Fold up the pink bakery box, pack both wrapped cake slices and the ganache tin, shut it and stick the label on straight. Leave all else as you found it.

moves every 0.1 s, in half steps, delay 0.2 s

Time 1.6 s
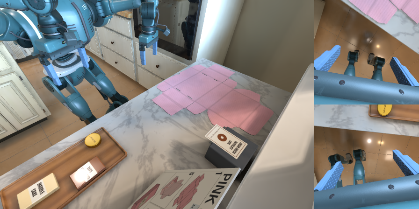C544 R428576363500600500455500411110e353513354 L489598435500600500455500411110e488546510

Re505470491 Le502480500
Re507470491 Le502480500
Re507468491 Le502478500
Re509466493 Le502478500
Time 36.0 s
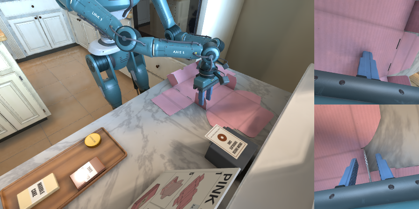C544 R551620375510599488423500436037e473559397 L554628415467586460431449448000e524587494

R506502501500500502495
R504502502500500500495
R502502500500500500495
R502502498500500500495
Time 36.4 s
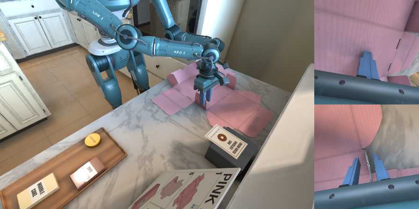C544 R552621376510599488423500437027e474558397 L554628415467586460431449448000e524587494

R502500498500500500495
R502502500500500500495
R502502498500500502495
R502502498500500502495
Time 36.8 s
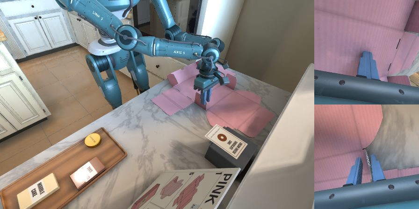C544 R552620376511599488423500437017e474558397 L554628415467586460432449448000e524587494

R502502498500500500495
R502504498500500500497
R502502498500500500497
hold
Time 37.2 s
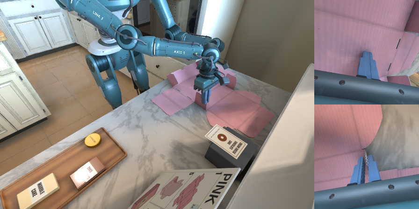C544 R552621376510599488423500437008e474558398 L554628415467586460432449448000e524587494

R500502498500500500497
hold
hold
R494494505500500502505
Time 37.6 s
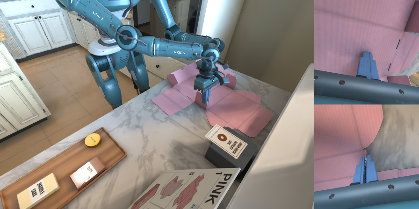C544 R552621376511599488423501437002e474558398 L554628415467586460432449448000e524587494

R487484513
R478474526
R469470537e469534491
R462474546e465536493
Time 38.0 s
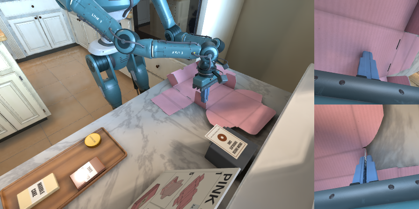C544 R551619377511598487422501437003e471561397 L554628415467586460432449448000e524587494

R459482554e466538501
R459494558502496504505e467540509
R459508560
R461522556 L502520502502500498500
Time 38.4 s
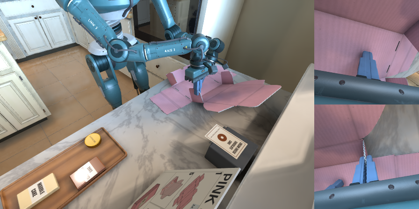C544 R543615385512598486421500438003e464569396 L554628415467586460432449448000e524587494

R466532549507496505500
R474538541
R479540532
R486538523
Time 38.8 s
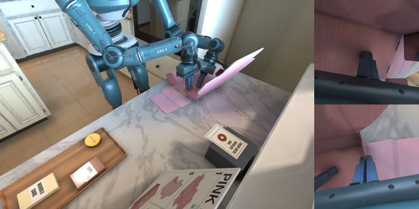C544 R536617394512598486422501437002e457577398 L554628415467586460431449448000e524587494

R489536517506498503505
R495528509
hold
R502518500
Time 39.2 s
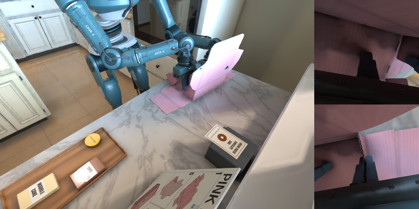C544 R533621398511598486422500437003e454580400 L554628415467586460431449448000e524587494

R502516500
hold
hold
L518488520500496480536
L536454539501492462500
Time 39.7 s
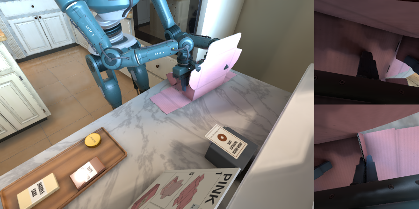C544 R533621399511599487422500437002e454580401 L554628415467586460431449448000e524587494

R502516498502500502500 L549432556500488452500
L547424552498490452500
L550440562500490454500e496504563
L556456569500490454500e492502569
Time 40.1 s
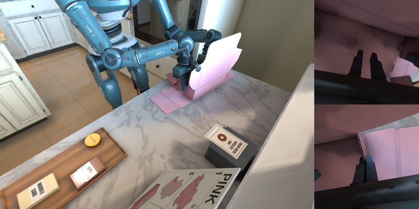C544 R533621399510599487422500437002e454580401 L559619422488590459425465445022e523589503

L559470579500490454500e487500581
L555480577498492456500e483498584
L529512558499494472500
R502514498 L501542536
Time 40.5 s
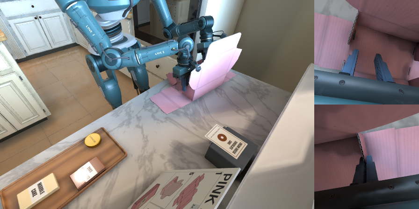C544 R533621399510599487422500437002e454580401 L570609436522588459421491439036e521590518

L484560524
L482562522
L484564520
L489560513
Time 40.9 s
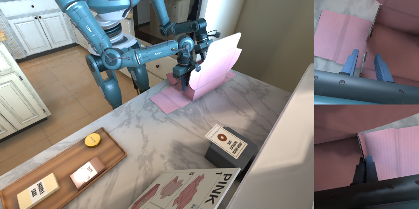C544 R533621399510599487422500437002e454580401 L572615446534585459423500437036e515590529

L507538491
L527516467
L538504454498500500500
L538502452498500498500
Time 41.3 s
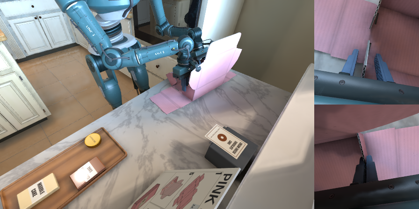C544 R533622399510599487422500437002e454580401 L570626448534585459423500437036e510591532

L536510455498500498500
L534516457496502498500
L529520465496502496500
L524520474496500496478
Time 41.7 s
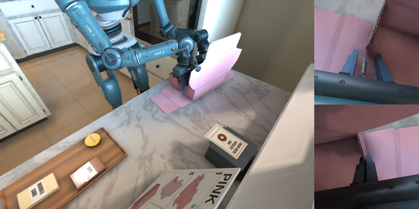C544 R533622399510599487422500437002e454580401 L578625439535584458423500437036e516591522

L513518483
L503514492498500500466
hold
hold
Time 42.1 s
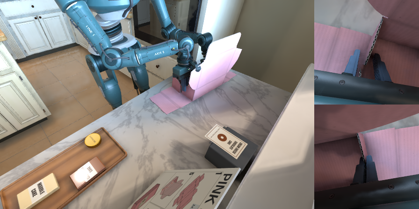C544 R533622399510599487422500437002e454580401 L583626433536582456423500437025e519591517

hold
hold
hold
hold
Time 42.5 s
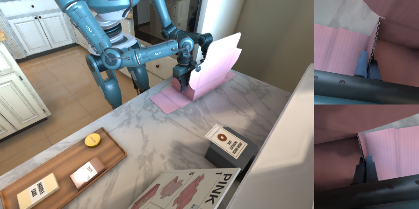C544 R533622399510599487422500437002e454580401 L582626432535582455422499438003e519591517

hold
R502502500500500500500
hold
hold
hold
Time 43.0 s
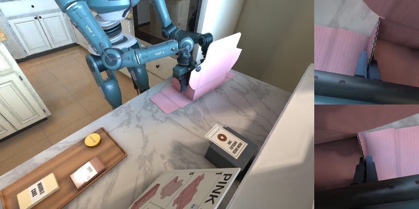C544 R533622399510599487422500437002e454580401 L582626432534582455421499438003e519591517

hold
R502500500500500500500
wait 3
R500502500500500500528
hold
hold
R502500500
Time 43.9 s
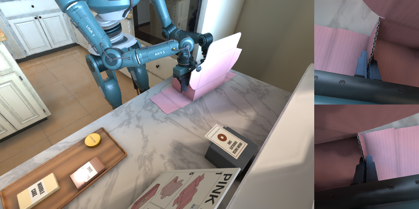C544 R533622399510599487422499437005e454580401 L582626432535582455422499438003e519591517

hold
hold
R500498498
R493468495504500498500
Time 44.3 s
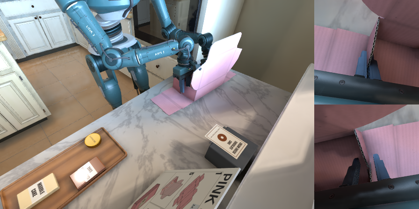C544 R533621399510599487422499437030e454580401 L582626432535582455422499437003e519591517

R485436485508498495500
R461430471509498489500
R438446457511498487470
R419470447511498485500
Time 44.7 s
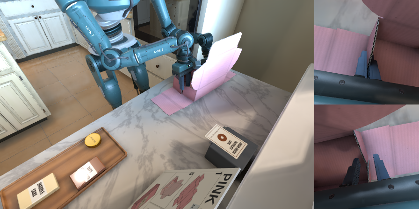C544 R532615397512599489423503437030e453580399 L582626432535582455422499437003e519591517

R413486444511498485500 L498508502
R412506442513498485500 L498486502
R414518439513498485500 L498460502
R419534443511498485500 L500436500
